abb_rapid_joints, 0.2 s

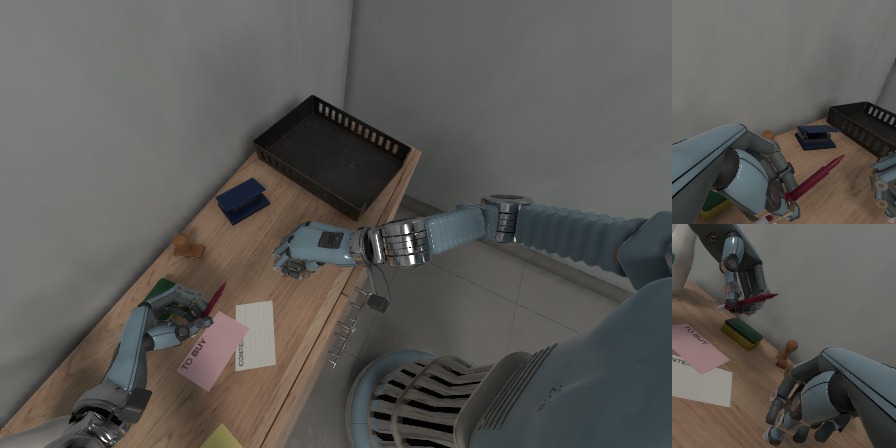R joints 44 24 -49 119 16 -75 46, 479 107 875, 0 11 -99, 86 51 5, 0, tips 16 76 126, 25 91 127, 7 93 128, -11 90 122, -28 93 106. L joints 11 57 10 98 94 -66 16, 504 291 923, -24 -69 -69, -97 17 17, 6, tips 16 -76 126, 25 -98 127, 7 -98 127, -11 -97 122, -28 -97 106. Torso joints 361. Camera 281 226 1448, 35 -37 -86, -66 -75 6
T_ROB_R: MoveAbsJ [43.8,23.9,-49.4,118.8,15.9,-75.4,46.2], vmax, fine, tool0;
T_ROB_R: g_MoveTo 0.0;
T_ROB_R: Set_thumb [16.3,76.0,126.3];
T_ROB_R: Set_index [25.2,91.3,127.4];
T_ROB_R: Set_middle [6.7,93.5,127.5];
T_ROB_R: Set_ring [-11.2,90.2,122.4];
T_ROB_R: Set_little [-27.9,92.6,106.0];
T_ROB_L: MoveAbsJ [10.7,56.7,10.2,98.2,94.1,-65.8,16.0], vmax, fine, tool0;
T_ROB_L: g_MoveTo 5.7;
T_ROB_L: Set_thumb [16.2,-75.6,126.4];
T_ROB_L: Set_index [24.6,-97.9,127.1];
T_ROB_L: Set_middle [6.6,-97.8,127.1];
T_ROB_L: Set_ring [-11.2,-96.8,122.4];
T_ROB_L: Set_little [-27.9,-96.7,106.1];
Set_torso [361.0];

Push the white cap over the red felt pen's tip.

T_ROB_R: MoveAbsJ [41.6,25.3,-45.7,122.0,16.5,-72.7,50.6], vmax, fine, tool0;
T_ROB_R: Set_thumb [16.4,79.8,125.1];
T_ROB_R: Set_index [24.3,89.3,126.8];
T_ROB_R: Set_middle [6.5,90.8,126.7];
T_ROB_R: Set_ring [-11.1,90.4,122.4];
T_ROB_R: Set_little [-27.8,92.4,105.9];
T_ROB_L: MoveAbsJ [11.0,56.0,8.4,101.6,91.5,-64.2,19.9], vmax, fine, tool0;
T_ROB_L: g_MoveTo 0.4;
T_ROB_L: Set_thumb [16.2,-80.0,124.9];
T_ROB_L: Set_index [24.7,-94.8,126.2];
T_ROB_L: Set_middle [6.4,-96.3,126.3];
T_ROB_L: Set_ring [-11.1,-95.4,122.2];
T_ROB_L: Set_little [-27.8,-96.9,106.0];
Set_torso [362.1];
